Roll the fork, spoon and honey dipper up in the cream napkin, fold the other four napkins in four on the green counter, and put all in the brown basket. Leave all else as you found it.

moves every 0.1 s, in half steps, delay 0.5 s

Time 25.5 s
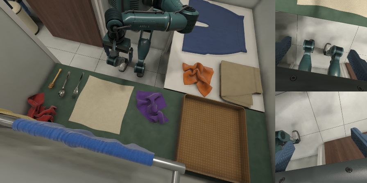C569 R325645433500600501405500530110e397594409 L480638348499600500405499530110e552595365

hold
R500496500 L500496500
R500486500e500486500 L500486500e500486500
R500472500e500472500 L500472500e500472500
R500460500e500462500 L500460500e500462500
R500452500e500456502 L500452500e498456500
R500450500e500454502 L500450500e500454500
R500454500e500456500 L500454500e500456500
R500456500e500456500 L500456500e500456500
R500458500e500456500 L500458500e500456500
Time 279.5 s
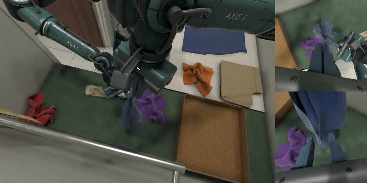C569 R492639283539570440416501446028e410572349 L500578276490597477428509569002e576545308

hold
hold
hold
hold
hold
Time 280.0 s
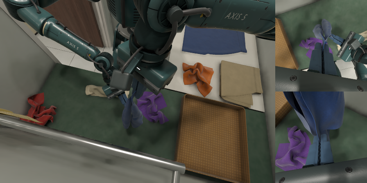C569 R492639282539570440416500446002e410572349 L500578276490597477428509569002e576545308

hold
hold
hold
hold
R488494502500496504500 L502502500500506498500
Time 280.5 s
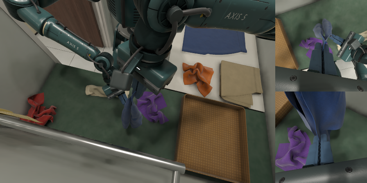C569 R492639282539570440416500446002e410572349 L500578276490597477428509569002e576545308

R472486504502494508500 L506506500500512498500
R458476506506490512500 L512510500500520496500
R448470508510486516500 L514514500500524494500
R446468511510484518500 L514516500500526494500
R446468511508484518500 L514516500500528492500
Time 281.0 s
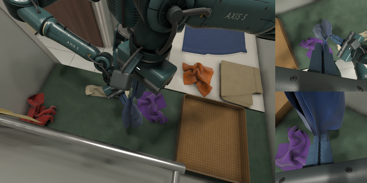C569 R491639283539570440417499445002e409571349 L500578276490597477429509570002e576545308

R448468512508484518500e478474526 L514516502502528492500
R450468512508484518500 L514518504502528494500
R452470512508484518500 L514518504500526494500
R454470512510484520500 L512520504500526492500
R458470512510484518500 L512520504502526492500
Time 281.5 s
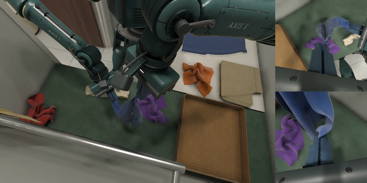C569 R478631285535579450425493435002e405558356 L504582276490597479446513584002e579548308

R460470514508484518500 L512520504502528494500
R462470514508484520500 L512520504500526494500
R464472516510484520500e502480510 L510522504500524494500
R464470516510484520500e504480510 L510522506500524494500
R466472516510482520500e504482510 L510524508502524494500e510506502
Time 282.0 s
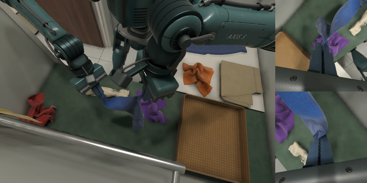C569 R465623288528588462437487424002e400555362 L507587277492598482470514594002e582552307

R468472516510482520500 L510524508502524494500
R468472518510484520500 L510526508500526494500
R472472518510484520500 L510526508500524494500
R474472518508484520500 L508526508500524494500
R478476516508484518500 L506524508500522494500
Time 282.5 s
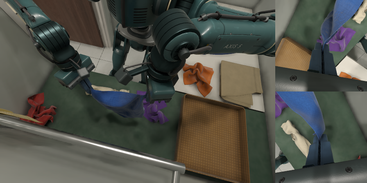C569 R455615293516595473452484414002e399551365 L510593278493599485494515599002e585555307

R480478514508486514500 L506522508500518496500
R486484512506490512500 L506518506502514496500
R492488508504494508500 L504512504502510498500
R496494504502496504500
hold
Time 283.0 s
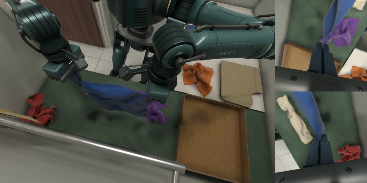C569 R448607297502598483470484406002e401546366 L512600281496599486517515597002e587558306

L500500500
hold
hold
hold
hold
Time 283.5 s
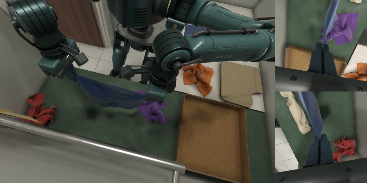C569 R445604299497599486476486404002e402545367 L513603282496599487524514596002e588560306

hold
hold
hold
hold
hold
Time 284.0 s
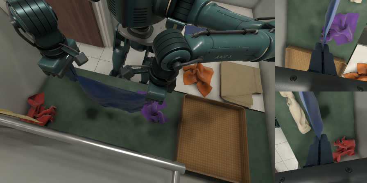C569 R445604299497599486476486404002e402545367 L513603282496599487524514596002e588560306

hold
hold
hold
hold
hold
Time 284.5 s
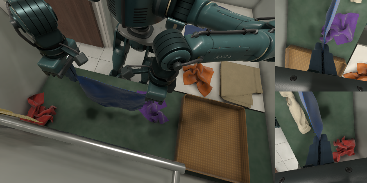C569 R445604299497599486476486404002e402545367 L513603282496599487524514596002e588560306

hold
hold
hold
hold
hold
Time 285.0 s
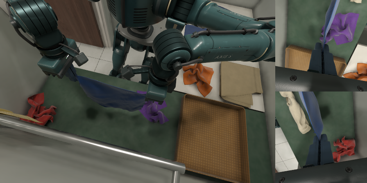C569 R445604299497599486476486404002e402545367 L513603282496599487524514596002e588560306

hold
R500512500 L500512500500502498500
R500524500502500500500e502502496 L500524500
R498534498504500500500 L500534498502500498500
R500540496504500500500 L502540498504500500500
R498542494 L500542496
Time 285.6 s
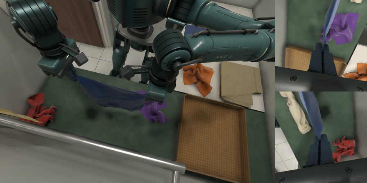C569 R445604299497599486476486404002e402545367 L513603282496599487524514596002e588560306

R498538490504500500500 L500540492502500498500e498508496
R494530480 L496532482502500498500
R492528470500500500500 L494526470
R492526466 L492526466
R490526464498500500500 L490528464498500500500
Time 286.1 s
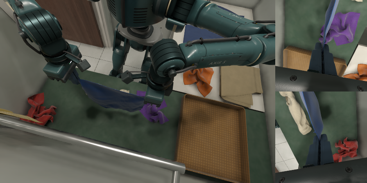C569 R445612299497599489475488404002e402548364 L513611281497599489525512596002e588563305

R490526464496500500500e514516480 L490526464496500502500
R492528464 L492528466
R492528466496500502500 L492528466496500502500
R492528468496500502500 L492528466494500500500
R490530468494500502500 L492528468494502502500
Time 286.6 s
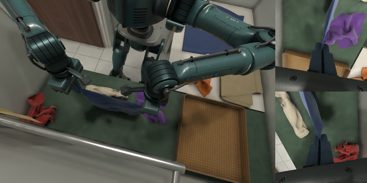C569 R444621292497599490475489404002e404554359 L512620274498599490525511596002e584565302

R492530468492500502500 L492530470492502502500
R492530468490498502500 L492532470492500502500e490506494
R492530468490498502500 L492532470492500502500
R492532470492500502500 L492530470490500502500
R494532470492500502500 L494532470490500502500
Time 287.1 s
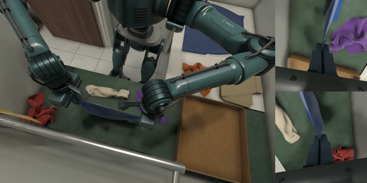C569 R441628282496599487475486404002e408560354 L509627265497599486524515596002e581568300

R492532470490500502500 L494532470492500502500
R492532470490500502500e512514490 L492532470492500502500
R492530470490500502500e514516488 L492532470490500504500
R492530470492500502500 L492532470490502504500
R492532470492500502500 L492532470492502502500
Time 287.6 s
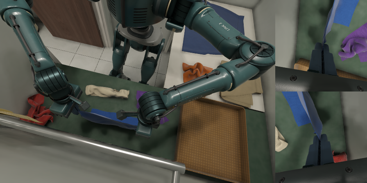C569 R439637274494598479476478405002e410566350 L507636257495597478524522594002e578571298

R492532470490500504500 L492532470492500502500
R492534472490500504500 L494534472490500502500e486510494
R494532472490500502500 L494534474490500502500
R494528474490500502500 L494528474490500502500
R494526478492500502500 L496526478492500502500
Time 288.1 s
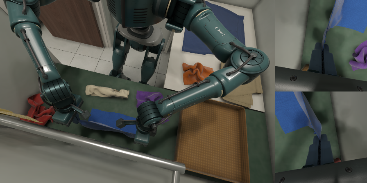C569 R437646266493596471476470408002e413572347 L505645248493595471524530592002e575576296

R496520484494500502500 L496520484494500502500
R498514488494498502500 L496512488494500502500
L498506496
hold
L500500500
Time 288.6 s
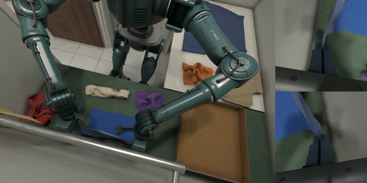C569 R435654258490592463477462410002e416579345 L503653241491592463523538590002e571580295

hold
hold
hold
R500500506 L502500510
R500502512498498500500 L502502520498498500500
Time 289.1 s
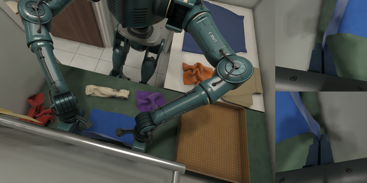C569 R434657256490591460478459412002e416581345 L503656239490591460523541588002e571581294

R502506520 L504504532498496500500
R504508526496496500500 L504506540498494502500
R504508530496494500500 L504510542496494502500
R504512534498494500500 L504512542496496502500
R502516536498498500500e474496514 L504516542496498500500e512500504
R504518538496500502500e474498514 L506518540e506500504
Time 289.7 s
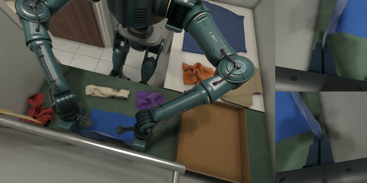C569 R435658259490591460478458412002e414579346 L503656243491591459522542588002e572581295

R506520538 L504520538498500500500
R504524538496500500500e476506514 L504524538496500502500
R502526536496500500500e474518514 L504526536496500502500
R502530532496500500500e478520512 L502528532496500502500
R504532530494500502500 L502532530494500500500
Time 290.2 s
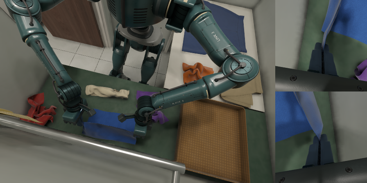C569 R436661268491589456481455413002e407577350 L504660254491589456518545587002e576581296

R504536528494500502500 L502534528494500500500
R502538524494500502500 L504536526494500502500
R502538520 L504538520
R504540518498500500500 L502540518496500500500
R502540516498500500500 L500540516
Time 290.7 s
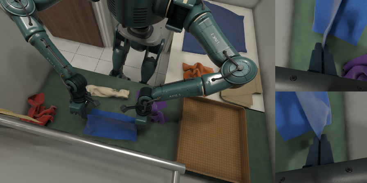C569 R437668278490587452482451415002e401580353 L505667263490587452518549586002e577585296

R500538512e492542508 L500536512
R500532508498500500500e490542510 L502534510
R500524504e498530504 L502526506498500502500
R500518504498498502500e502514500 L502518502
hold
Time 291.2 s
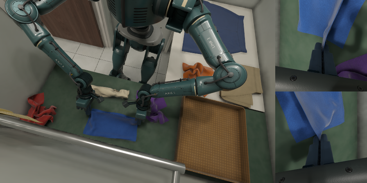C569 R437679283490586450482448416002e400587353 L506678269490585449517552584002e576592296

hold
hold
R500500500500500500510 L500500502500500500510
R500498500500500500509 L500500502500500500509
R500496502500500500520 L500496502500500498517
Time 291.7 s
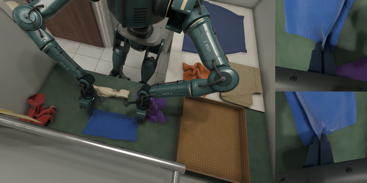C569 R437685285489585448483447417002e399594355 L506684270489585448517553583002e575596296

R502488508 L502486506
R504476514500502500517 L502476514500500500515
R504462520 L504462522e516476502
R504452524500502498503 L506452524500502500503e514468502
R504460518500508494500 L500460514500510496500e510474502
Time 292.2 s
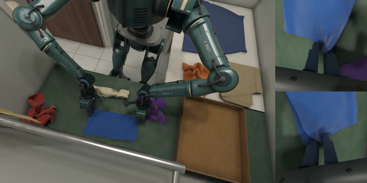C569 R438685285489585448483447417012e399593355 L506684271490585448517553583014e575596296

R506476510500516492500 L496476504502518492500
R508486504502524490500 L490486494502524490500
R512490502502526488504 L488490488502526488504
R516488498502528486500 L486488482502528486500
R518490498502528486503 L486488480502526486503
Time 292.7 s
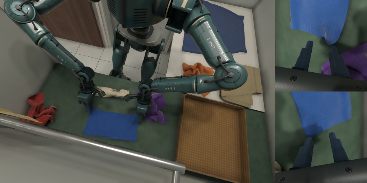C569 R439675290489585448479447418032e395588357 L507674276489585449520553583032e578590297

R520492496502526488500 L482490476502526488500e490488496
R524492496500526488500 L478492472502528488500e490498496
R526492496500528486500 L478494472502528488500
R526494494502528486504 L478494472502528488504
R528496494502526488500 L478494472502528488500
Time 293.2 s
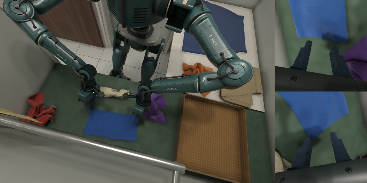C569 R442672290487587453454453425039e396589356 L504670272487587453545547576039e576585296

R528496494502526488503e520502486 L476496470502528488503
R528496494500526486500 L476496472502526488500
R526496492500526486500 L476498474502526488500
R526498494502526488500 L476498478502528488500
R524500494502526488500 L478500480502528488500
